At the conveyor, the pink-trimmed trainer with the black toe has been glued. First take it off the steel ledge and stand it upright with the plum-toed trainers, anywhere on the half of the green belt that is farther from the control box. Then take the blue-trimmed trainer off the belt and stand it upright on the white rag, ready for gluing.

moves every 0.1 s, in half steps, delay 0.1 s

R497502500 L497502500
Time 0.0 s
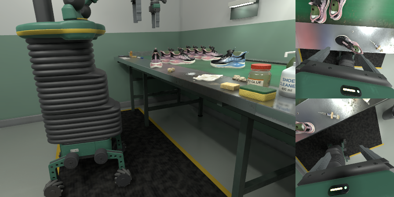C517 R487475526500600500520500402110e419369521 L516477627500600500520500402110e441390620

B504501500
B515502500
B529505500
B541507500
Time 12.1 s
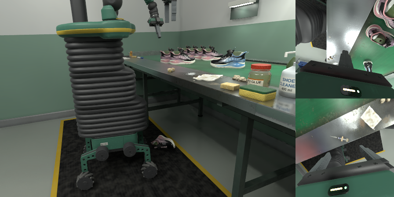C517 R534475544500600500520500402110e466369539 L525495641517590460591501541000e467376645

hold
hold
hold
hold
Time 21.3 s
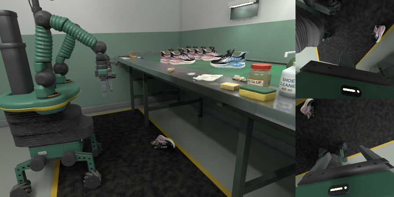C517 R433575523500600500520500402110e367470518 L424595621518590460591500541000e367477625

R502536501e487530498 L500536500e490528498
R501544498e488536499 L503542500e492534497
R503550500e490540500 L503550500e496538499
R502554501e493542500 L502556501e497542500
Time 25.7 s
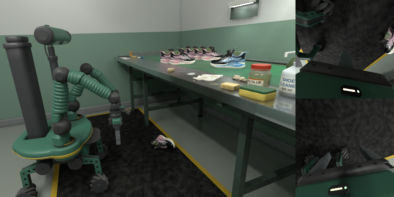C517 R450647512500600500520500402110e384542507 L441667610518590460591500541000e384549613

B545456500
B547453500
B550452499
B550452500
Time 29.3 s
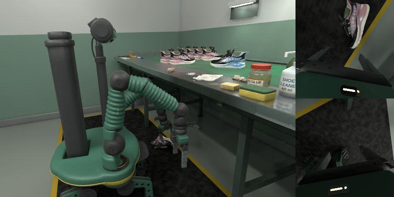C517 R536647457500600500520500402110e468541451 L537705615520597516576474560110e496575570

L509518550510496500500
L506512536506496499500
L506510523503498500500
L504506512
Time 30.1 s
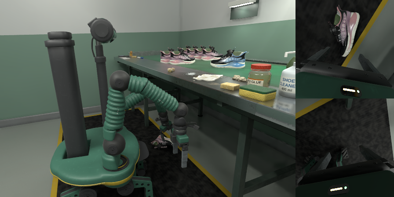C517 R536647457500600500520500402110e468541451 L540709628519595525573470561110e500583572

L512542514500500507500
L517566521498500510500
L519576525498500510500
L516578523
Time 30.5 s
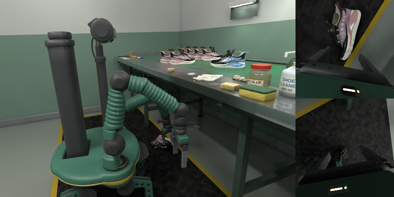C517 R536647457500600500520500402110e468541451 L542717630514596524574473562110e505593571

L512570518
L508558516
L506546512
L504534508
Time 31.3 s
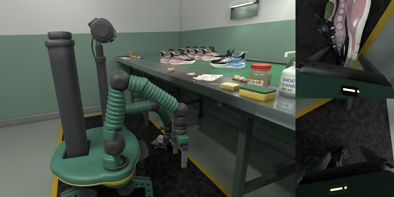C517 R536647457500600500520500402110e468541451 L545737636512596524575476562110e507615576

L500500500500500500460
L500500500500500500460
L500500500500500500460
L500500500500500500460
L500500500500500500460
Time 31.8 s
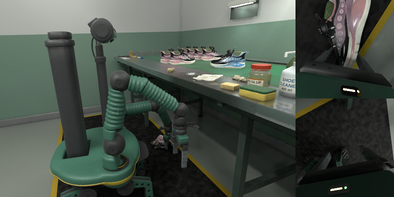C517 R536647457500600500520500402110e468541451 L545737636511596524575476562077e507614576

L500500503501500498460
L500500503501500498490
L500500503502500501490
L500500503502500501490
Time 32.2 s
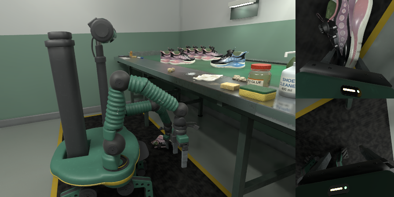C517 R536647457500600500520500402110e468541451 L545737635512596524574476562064e507614576

hold
hold
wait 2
L496494502495506504500
L493490503487512508500
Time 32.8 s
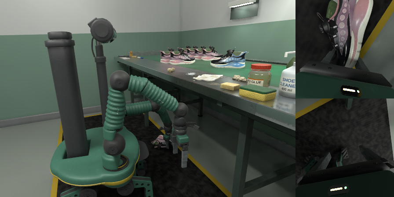C517 R536647457500600500520500402110e468541451 L545737636511596524574476563063e508615575

L489486502482518515500
L481486499483524517500
L475486497485530518500
L472488495489532516500
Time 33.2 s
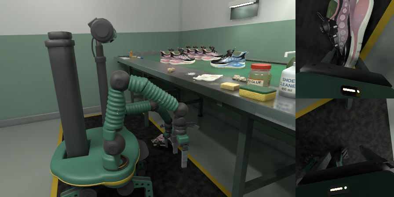C517 R536647457500600500520500402110e468541451 L543735636505599511583490555063e505616581

L471490497491532516500
L469490495492532514500
L467492499495534514500
L467492499496534512500
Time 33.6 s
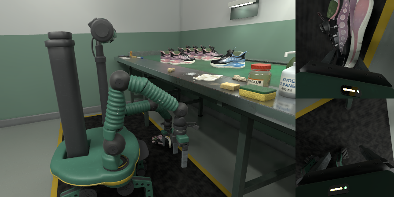C517 R536647457500600500520500402110e468541451 L537733635496600503594503534063e504616584

L467492501498534513500
L466494503498534513500
L465494505501534513500
L467494506501534513500
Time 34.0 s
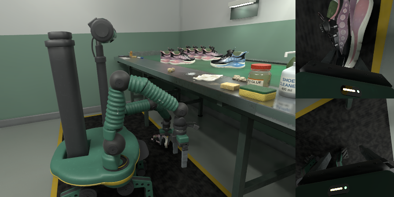C517 R536647457500600500520500402110e468541451 L530732635488599502599511509063e503614585

L468494507501534513500
L470496508502534514500
L471496509502534514500
L472494512504534515500
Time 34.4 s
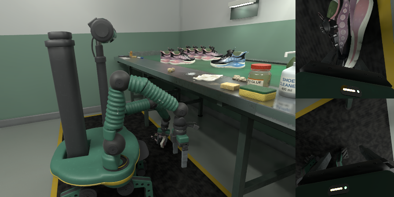C517 R536647457500600500520500402110e468541451 L524732636482598506597518487063e503613584

L474494513504534515500
L476494513506534516500
L476496513508532516500
L479496512510532517500
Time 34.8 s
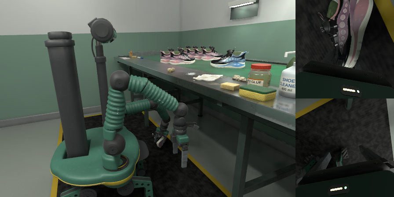C517 R536647457500600500520500402110e468541451 L517731639473595515587530462063e505613582

L482498512512530518500
L484498513513530519500
L485498511513528519500
L489498509515526520500
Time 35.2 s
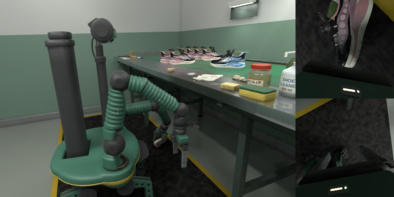C517 R536647457500600500520500402110e468541451 L513731642467590529572544447063e508615575

L491500506517524521500e517540444
L494500505518522523500
L495502504521520522500
L497504500523520523500
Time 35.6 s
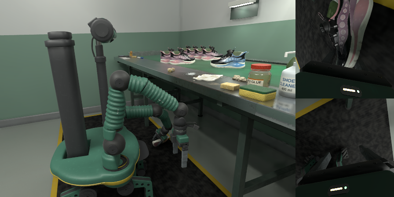C517 R536647457500600500520500402110e468541451 L512730644461581544557559443063e511623563

L500506497523516523500
L501506496524514522500
L501508496519512518500
L502508494515508513500
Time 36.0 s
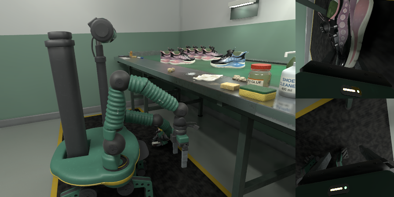C517 R536647457500600500520500402110e468541451 L511731644455561565537579452062e511637551

L502506497507504507500
hold
hold
hold
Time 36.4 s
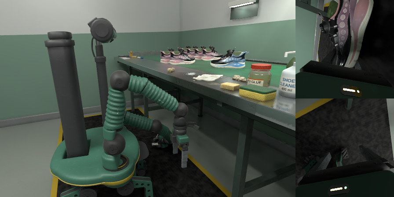C517 R536647457500600500520500402110e468541451 L511732643454552572531585458062e509644548

L499498502497500500518
L497490505496500502536
L495484507
L498484503500502500525
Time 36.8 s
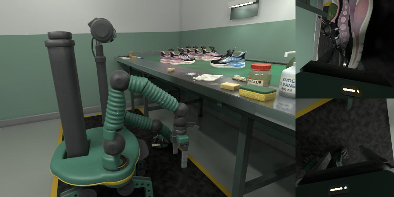C517 R536647457500600500520500402110e468541451 L511732644454553571531585457078e509643549

L505490496
L511492488500500500500
L521496478
L529498469
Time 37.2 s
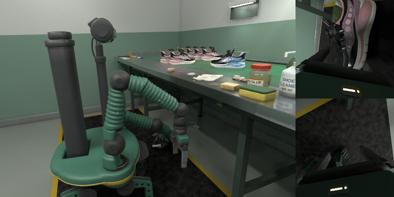C517 R536647457500600500520500402110e468541451 L512728643454553571530585457110e510641547

L536500459
L541500455
L542498454
L540490457498500499500
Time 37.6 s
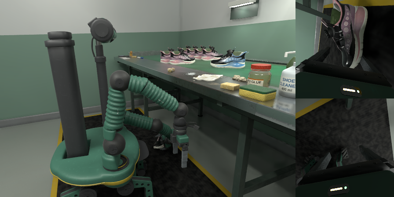C517 R536647457500600500520500402110e468541451 L519728635454553571530585457110e510641545

L528466471493500493500
L515444486485498487500
L506446495479498481500
L507460497474498477500
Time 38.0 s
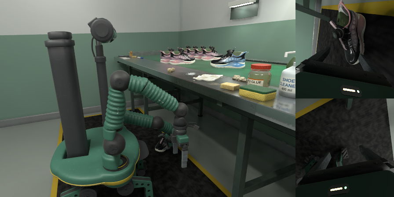C517 R536647457500600500520500402110e468541451 L525721629456559568534581452110e512632541

L508468503474498474500
L507470507472496473500
L507474515471498475500
L508478520471498475500
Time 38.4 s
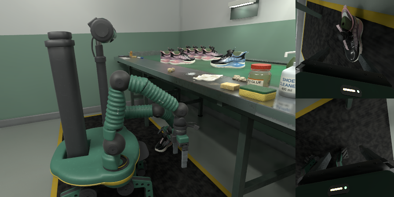C517 R536647457500600500520500402110e468541451 L526714629467577555548563439110e513610546

L510482524472498473500
L510484527473498472500
L511486530475498473500
L511486530474498474500
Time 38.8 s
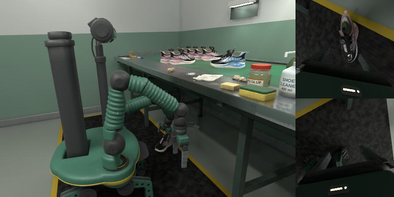C517 R536647457500600500520500402110e468541451 L528709634482591537558540429110e508594562

L508486530472498473500
L507488532473498472500
L500490534477498474500
L495494535479498478500
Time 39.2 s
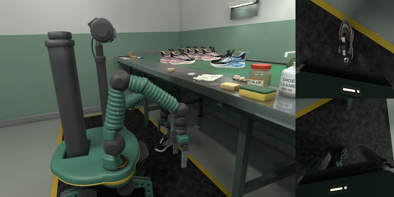C517 R536647457500600500520500402110e468541451 L530707640497598521564518425110e497586582

L490498532486498485500
L488504521
L493504510498500496500
hold
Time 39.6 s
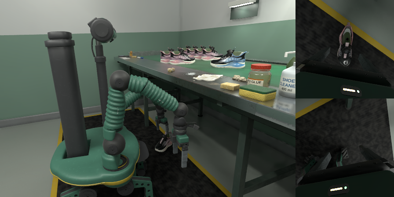C517 R536647457500600500520500402110e468541451 L529706647510599509566500425110e488586594

hold
hold
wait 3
L500498500
hold
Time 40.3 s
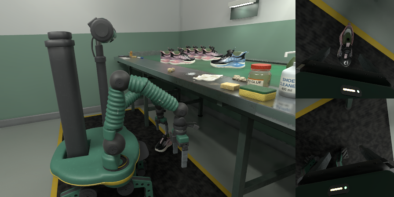C517 R536647457500600500520500402110e468541451 L528706647511599508566499425110e487586595

hold
L501500498
hold
hold
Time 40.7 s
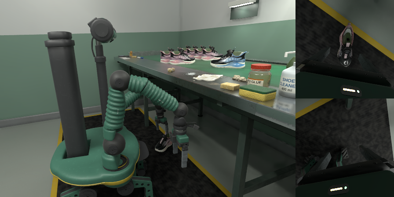C517 R536647457500600500520500402110e468541451 L528706647511599508566499425110e487586595

L507522497502494501500
L512546496502486501500
L516566499503478500500
L515574503503474500500
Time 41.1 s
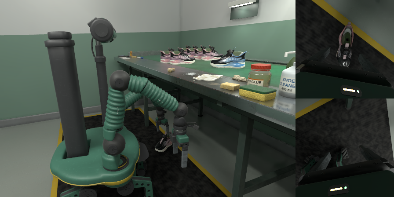C517 R536647457500600500520500402110e468541451 L530710647510599509569500428110e490590595

L514582505503482500500
L509582509
L506570509
L505556506
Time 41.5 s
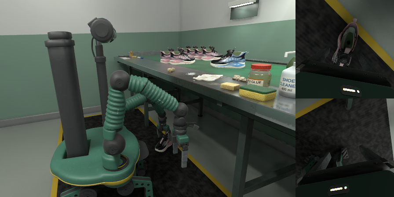C517 R536647457500600500520500402110e468541451 L533727648508599511578501437110e495604595

L504540505
L502528504
L500514503
hold
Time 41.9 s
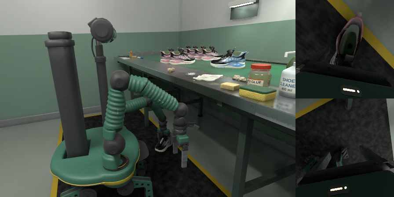C517 R536647457500600500520500402110e468541451 L533736649509599512578500437110e495613597

hold
L500500500500500500460
L500500500500500500460
L500500500500500500460
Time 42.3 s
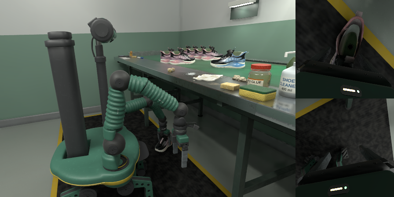C517 R536647457500600500520500402110e468541451 L534737649509599512578500437098e495614597

L500500500501500498460
L500500500501500498460
L497500500500498500490
L498498499500498500490
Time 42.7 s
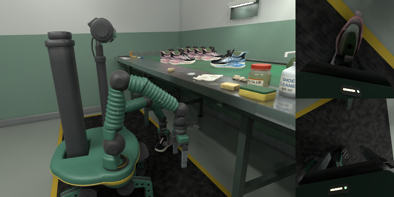C517 R536647457500600500520500402110e468541451 L534737649509599512578500437071e495614597

L500486500500500500460
L501464498498502499490
L498432499500508497490
L492412494501514498490
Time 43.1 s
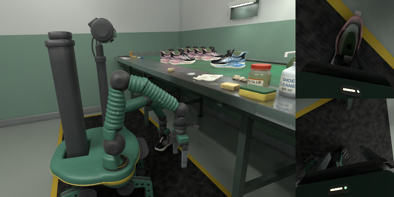C517 R536647457500600500520500402110e468541451 L533732649509599511577500437069e495611597

L485406487500524500500
L476410478499532502500
L468418473499536502500
L463422466500538500500
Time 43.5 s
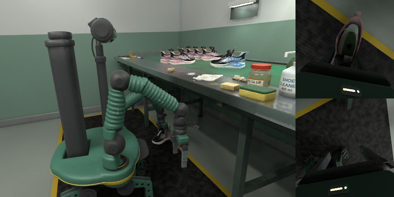C517 R536647457500600500520500402110e468541451 L529714645511599510564500423069e490593596

L459426464500538500500e457420485
L455428463499536502500
L455428463499536502500
L455428463499536502500
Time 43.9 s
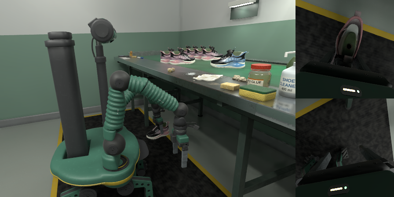C517 R536647457500600500520500402110e468542451 L520700638513599507541501409069e481576593

L456432465499532502500
L460440467500528500500
L468452475500518500500
L478466482
